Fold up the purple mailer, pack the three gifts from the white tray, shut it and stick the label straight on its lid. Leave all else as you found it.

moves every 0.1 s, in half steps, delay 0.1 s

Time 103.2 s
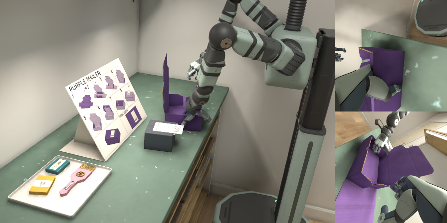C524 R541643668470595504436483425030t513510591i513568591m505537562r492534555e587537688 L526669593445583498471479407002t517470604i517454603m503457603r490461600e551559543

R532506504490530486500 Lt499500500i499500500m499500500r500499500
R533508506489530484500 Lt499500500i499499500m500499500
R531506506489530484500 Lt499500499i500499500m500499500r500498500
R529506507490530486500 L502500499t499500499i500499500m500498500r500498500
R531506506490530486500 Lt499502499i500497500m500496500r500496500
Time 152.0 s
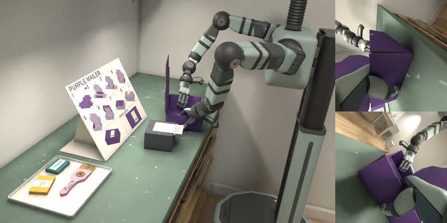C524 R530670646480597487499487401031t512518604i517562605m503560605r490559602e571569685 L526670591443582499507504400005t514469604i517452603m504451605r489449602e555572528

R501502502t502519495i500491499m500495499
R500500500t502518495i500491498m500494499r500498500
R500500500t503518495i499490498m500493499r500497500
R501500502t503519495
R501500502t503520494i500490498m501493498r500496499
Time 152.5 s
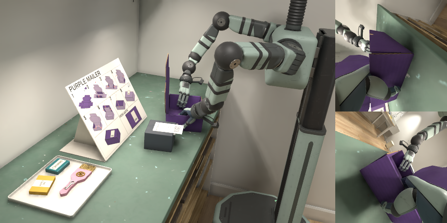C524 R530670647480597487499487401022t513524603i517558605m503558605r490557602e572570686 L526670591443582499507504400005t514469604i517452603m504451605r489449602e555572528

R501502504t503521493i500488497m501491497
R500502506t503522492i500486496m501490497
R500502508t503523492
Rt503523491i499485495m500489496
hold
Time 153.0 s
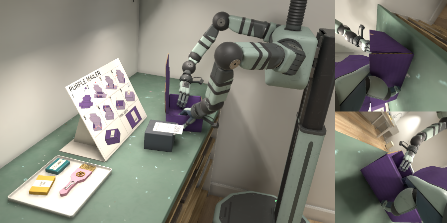C524 R530670648480597487500486401020t513526603i518558605m504558605r490557602e572570686 L526670591443582499507504400005t514469604i517452603m504451605r489449602e555572528

R500502506498500501500t503524490i499484495m500488496r500496499
hold
R501500502t504524490i500485496r500496499
Rt504524489i500485495m501490497r500496499
R499498498498502501500t504525488i500485495m501490497
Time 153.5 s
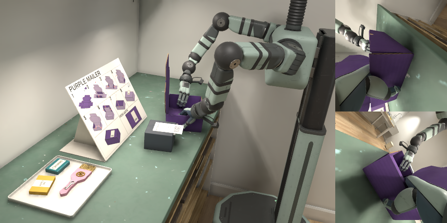C524 R530671649479597486499486401006t513532602i518551604m504551603r490552601e572571687 L526670591443582499507504400005t514469604i517452603m504451605r489449602e555572528

Rt504526487i499486495m500490497r500498500
Rt504526487i499486495r500498500
Rt504527486i499485494m500490496
Rt505529484i499484493m501489495r500497499
R501498496500500506500t504525488i499486494m501490496 L498516494501502504500
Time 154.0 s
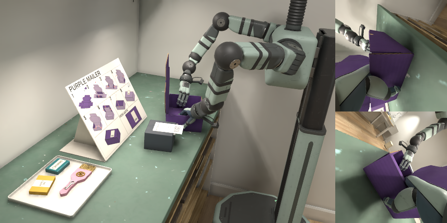C524 R530670649479597486499485401004t512533603i516549604m504549604r489550601e572571688 L526670591443582500507504400005t514469604i517452603m504451605r489449602e555572528

R503498495502502516500t504521491i500489496m500491497r500498500 L498516494505502505500t500482493i500504499m500506498
R503498497503504526500t503518492i501491496m500492497 L500516492507500504500
R503500497500504531500t503516493i500492497m500493497 L500516492507500504500
R503502497500504531500t503515494i500493498 L498516492507502504500
R505504496500504531500t502514495i500494498m501494497 L498516492509502504500
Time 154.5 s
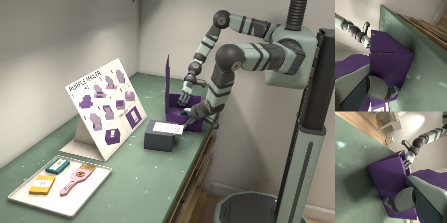C524 R531670650456589488499486401005t516532603i517549604m503549605r489550602e572568687 L526670591443582504507510401006t514470605i517453603m504451605r489449603e556574527

R503504497500504529500t500513495 L499518490
R503508497503504524500t497514495i500495498 L499520490
R501516498503502518500t495513495 L499522490t501482493i500502499
R501522498t494513495 L499524490
R502526499t497515494m500496498 L497528490
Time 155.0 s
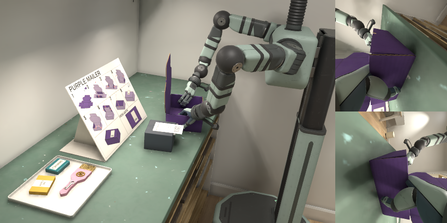C524 R531669649446583489498485401005t517531604i518548604m504549605r489550602e572569688 L526670591443582505508511401006t513471605i517453603m504451605r489448603e556575526

R501528498 L497530490
R501528498 L499530490
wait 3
L497530490502504506500
hold
Lm500505498
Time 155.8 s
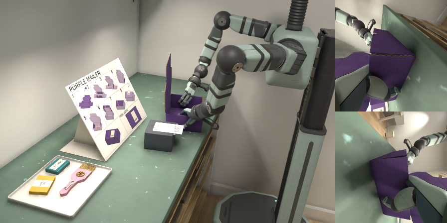C524 R531670649446584489498485401005t517531604i518548604m504549605r489550602e572570688 L526670591444583506508512401006t512471605i517454603m504452605r489449603e556575527

hold
hold
R501530498
hold
R501532498
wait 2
R501524498t499507498i500498499m500498499r500499500 L500522492t501490497i500501500m500502499r500502499
R502516499t501500500i500499500m500499500r500499500 L501514496t500499500i500500501m500501500r500501500
R502508499t500499500i500501500m500501500r500501500 L499506498t500501500i500499500m500499500r500499500
R502500499 L502498499e506510490
R502494499t499500500i500501500m500501500r500502500 L502492499t500500499i500498500m500498500r500498500e508506485
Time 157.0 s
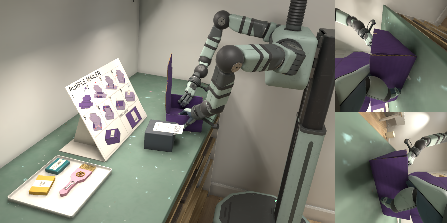C524 R530669649446583489499486401009t518529604i518550604m504550605r489551602e572569688 L526670591444582506507511401009t513474605i517453603m504451606r489448603e557574526

R504482499t499499500i500501500m500502500r500502500 L502480499t500500499i500498500r500498500e508498492
R504452499t499495500i500505500m500505500r500505500 L504450501t500504500i500495501m500495500r500495500e515466486
R504422499t497489500i500510501m500509500r500508500 L504420501t500509500i500489502m500491500r500493500
R504410499t496487500i500513501m500512500r500510500 L504408501t500511500i500485502m500488500r501491500
R504410501501498502500t497489500i500511501m500510500r500510500 L506410500501500498500t500510500i500485501m500489500r501491500
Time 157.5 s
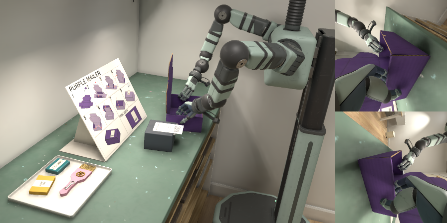C524 R530654649443582490499487401028t515519604i518559605m504559605r489560602e576555687 L526654591442581507506513401027t512481605i517442605m503441606r489440603e563562521

R513424501505494505500t498494500 L515420502505500486500
R519444501510490506500i500502500 L525434508508500475500i500496500
R515472502507492504500t499499500 L525452524509498471500i501500500
R507490502 L520466544509494471500i500502500
R501500504 L505482563509490473500i500502500
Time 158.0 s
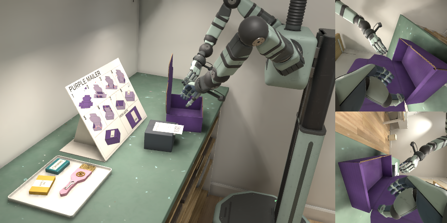C524 R533641649441580491505492400039t513513604i518565605m504565605r489566602e582542684 L532638596460591512511518402041t512487605i518433605m503434606r490434603e570546523

L491492571508486477500
L492498548505490486500
hold
hold
L503498497
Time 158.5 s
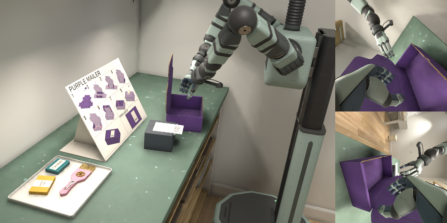C524 R533642650441580491505492400040t513513604i518565605m504565605r489566602e582542684 L530637606470594513520519404041t512487605i517434605m503434606r490434603e565543532

hold
hold
R501502504 L501500504
hold
L502500501
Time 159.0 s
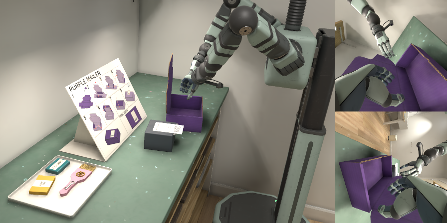C524 R533642650441580491505492400040t513513604i518565605m504565605r489566602e581542684 L530637606469594513520520404041t512487605i517435605m503434606r490434603e564543532

hold
hold
hold
B498503496
B494508489
B489513480
